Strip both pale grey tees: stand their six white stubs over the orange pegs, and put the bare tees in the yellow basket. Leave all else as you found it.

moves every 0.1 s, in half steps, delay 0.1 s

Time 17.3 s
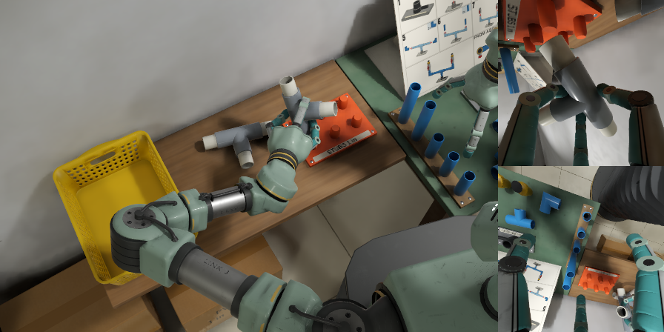C562 R606742406500600500404500474142t500418647i571541647m429541647e675696401 L524764425530525592408533521045t500535646i525485646m476486646e451724335

L511516543549516534500e528562519
L510516527534508523500e524546517
hold
hold
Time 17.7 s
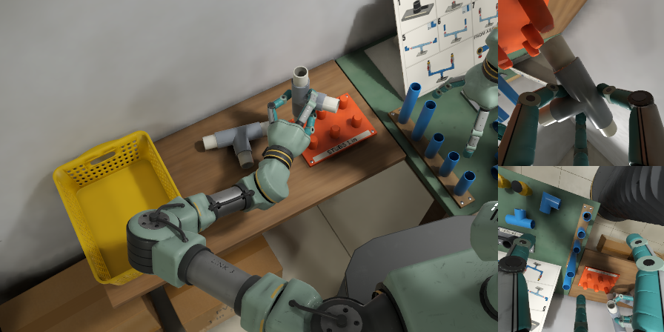C562 R606742406500600500404500474142t500418647i571541647m429541647e675696401 L526766434537502593407502537045t500535646i525485646m476486646e455734338

hold
hold
hold
L500506497501500502500
L502516496
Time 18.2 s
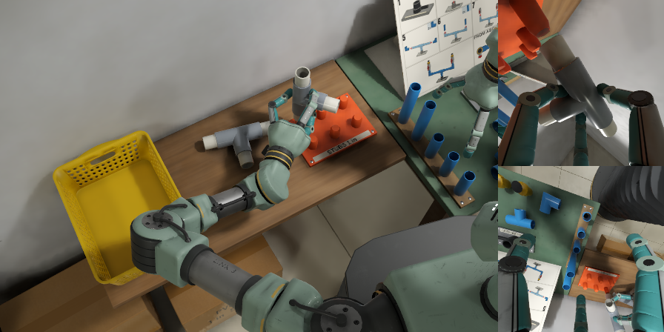C562 R606742406500600500404500474142t500418647i571541647m429541647e675696401 L526767435537500593407500537045t500535646i525485646m476486646e456736339

L502530496
L500536497
L492540503493500487500
L483538507485500476500
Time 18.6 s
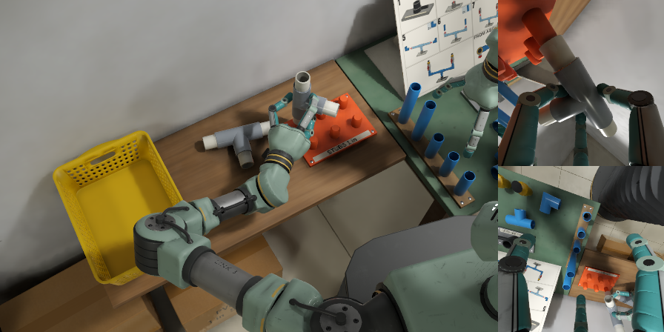C562 R606742406500600500404500474142t500418647i571541647m429541647e675696401 L526771434537500593407499537045t500535646i525485646m476486646e457739338

L473526514482500468500
L469510515482500468500
L466496514487500475500e495494496
L463492517490498483500t500475490i467522478
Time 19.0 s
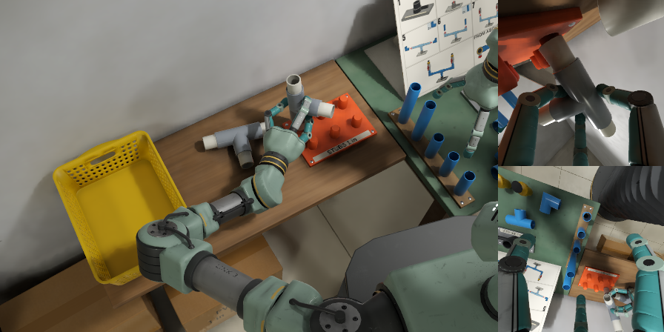C562 R606742405500600500404500474142t500418647i571541647m429541647e675696401 L523776436538502592409516538045t500533645i526484646m477484646e457742337

L464482516t500477491i465522478m529525479
L467470516t500477490i464522478m529525479
L469460515
L470452514
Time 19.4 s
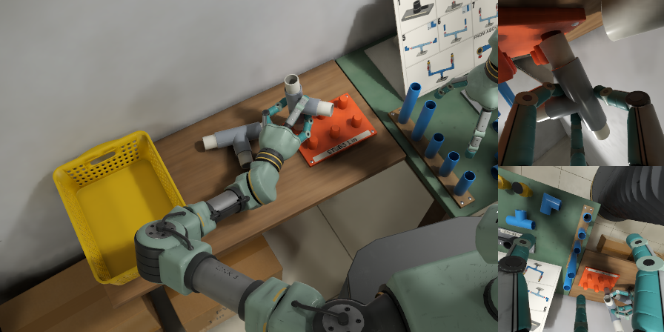C562 R607742405500600500404500474142t500418647i571541647m429541647e675696401 L522776437540504592411526538046t500529644i530482646m481478645e456740336

L480448510508494504500
L490446503511494509500
L496442501514494512500t500480491i455523477m520527483
L502440499515496514500
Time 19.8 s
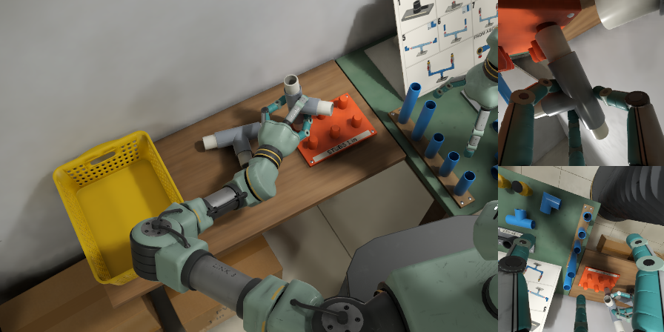C562 R606742406500600499404500474142t500418647i571541647m429541647e674696401 L521773437540506592410525537047t500528644i537482647m489479643e455738336

L507440495516498518500
L517450493515498524500e499466516
L526464499516494536500t500474489i461522479m525519481e511466532
L536482506518488549500i463521480m526517481e526472550
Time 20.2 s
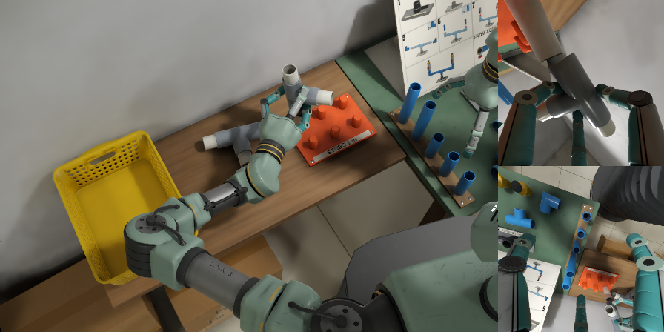C562 R606742405500600500404500473142t500418647i571541647m429541647e674696401 L522764436538503593408513537045t500533645i532483647m483485644e454733337

L544492513519480565500e543480567
L552498517522474575500e560488580
L556498519521472584500i463522479m526517481e575494587
L560502521520472586500e585502587
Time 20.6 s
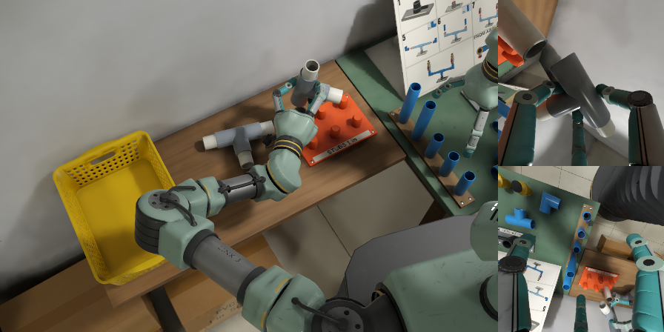C562 R606742406500600500404500474142t500418647i571541647m429541647e674696401 L527762438530503595406483530045t500533645i532484647m484484644e460729347

L561504523514472588500e593502586
L565510525510470589500e604510583
L566510527505470590500e613510579
L566514527504470591500i463523480m526516482
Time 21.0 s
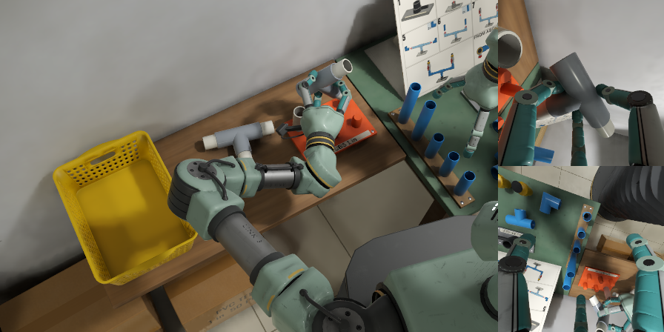C562 R606742406500600500404500474142t500418647i571541647m429541647e675696401 L538763443509504600429431509045t500533645i533484647m485484644e475729362

L565516525501472588500
L561518523499474582500
L550516518499478564500
L535514512499484547500e575516522
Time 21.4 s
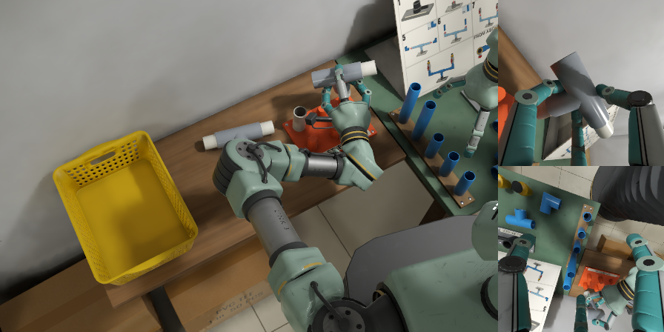C562 R606742406500600500404500474142t500418647i571541647m429541647e675696401 L549767448490502599473404500045t500533645i534485647m486483644e495733372

L518510504499490526500e547506513
hold
hold
hold
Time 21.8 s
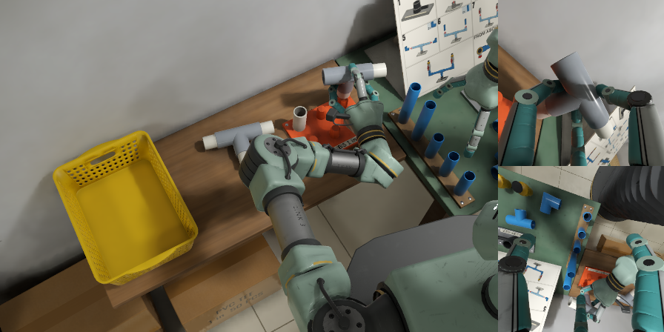C562 R606742406500600500404500474142t500418647i571541647m429541647e674696401 L554769450482500598494400499045t500533645i534485647m486483644e505735375

L499496498500500500500
L499496498498500501500
L500500497491500501500t499473488i462523479m525516482
L500504497485500503500
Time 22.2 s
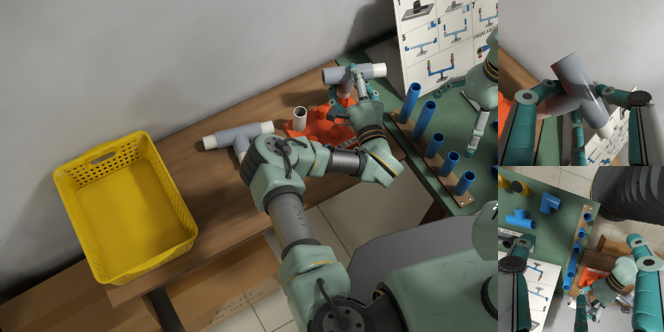C562 R606742406500600500404500474142t500418647i571541647m429541647e675696401 L553769450482501598494400500045t500533645i534485647m486483644e505735376

L500510497487500502500
L500514497
L500524497
L500534497498500504500
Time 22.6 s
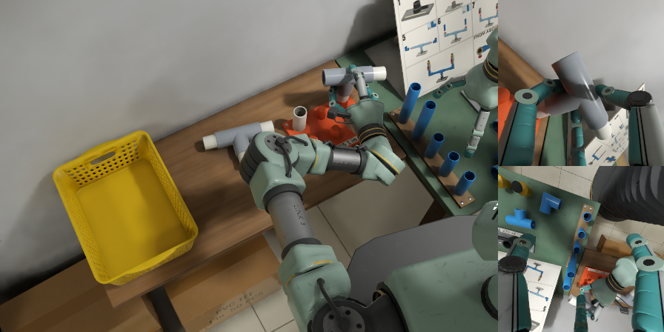C562 R606742406500600500404500474142t500418647i571541647m429541647e675696401 L554771451482507598496400507045t500532645i535486647m487482643e505733376

L498540497494500516500t499474489m523517483
L498550497491500531500t499473489m523515485
L507548500486500539500i457515477m521518485
L521542502485500538500
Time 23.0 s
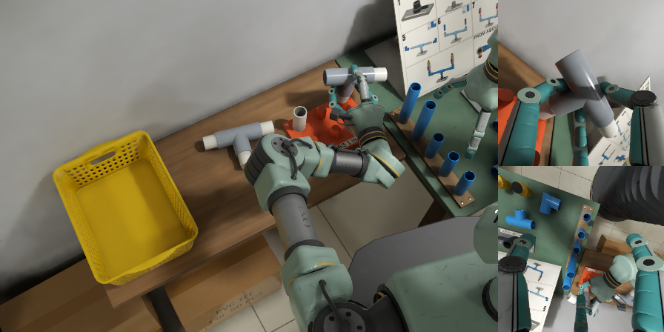C562 R606742405500600500404500474142t500418647i571541647m429541647e675696401 L554774451481505598507400506046t500541646i533493647m484491642e507735376

L527532503485500528500e544496510
L530524501487500517500e541494510
L523510498
L518474502t500468488i461515478m523515483
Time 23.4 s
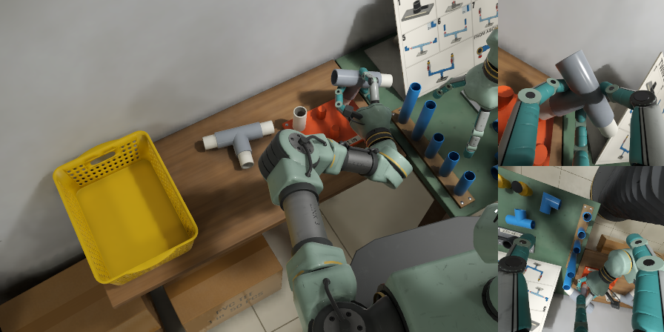C562 R606743406500600499404500474142t500418647i571541647m429541647e674696401 L559778452480508598524404513045t500539646i532491646m484490643e514734378

L514464500500500500500
L512456499
L497462495503500493500
L480468492503500488500
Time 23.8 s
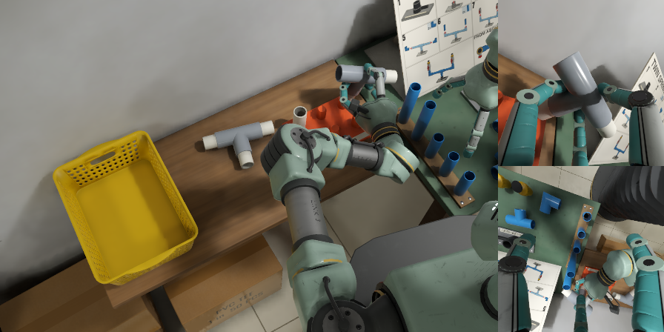C562 R606742406500600500404500474142t500418647i571541647m429541647e674696401 L561774452480509598524404514045t500536646i531487647m483487643e515731379

L471472491504500485500
L470470492504500485500
L474462491504500482500
L474456491506500484500t500473489i462521477m525518482
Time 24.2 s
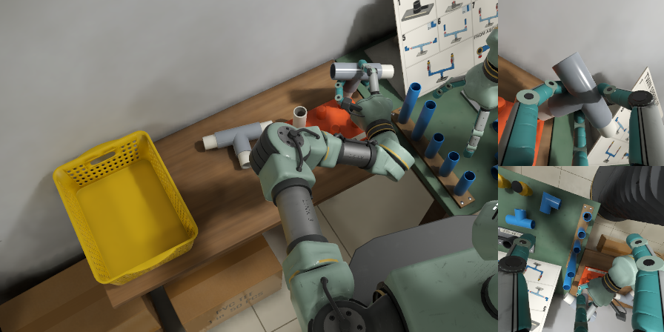C562 R606742406500600500404500474142t500418647i571541647m429541647e674696401 L557769451481509598516402512045t500536646i531487647m483487643e510729378

L476460490500496507500e480472500
L476468487492490537500e502466506
L474472484486486569500e517464510
L470476482480482588500e528466512
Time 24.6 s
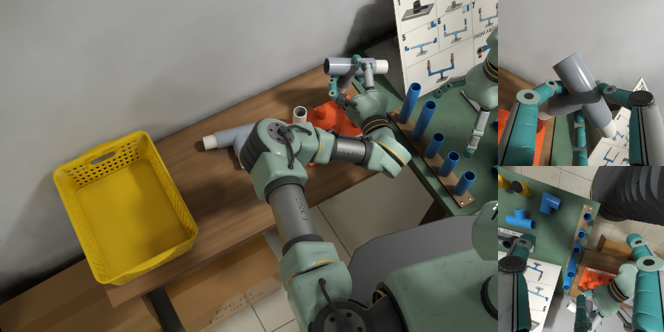C562 R606742406500600500404500474142t500418647i571541647m429541647e675696401 L553763450478509597519403513045t500536646i531488647m483487643e506725378

L466480480475480596500e530470511
L462486478471480597500e529476509
L461496476467478595500e527484507
L458506476464478594500t500473490i462521477m526517481e526492506
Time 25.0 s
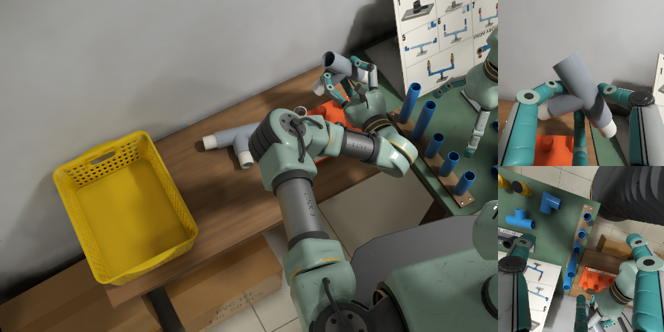C562 R606742406500600500404500474142t500418647i571541647m429541647e675696401 L547760447464506593564429530045t500536646i531488647m483487643e510720380

L459518477462476591500e531506505
L460522479461478587500e533512506
L469532481467480570500
L477534485474486550500
